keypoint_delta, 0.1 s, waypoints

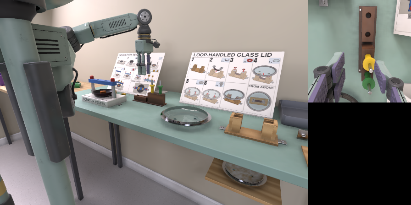R -47 95 832, 0 100 0, 56 0 83, 44. Base. Camera 274, 0 31 95, 100 2 0

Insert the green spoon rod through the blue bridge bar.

R569520479502501502502499502 B500500500
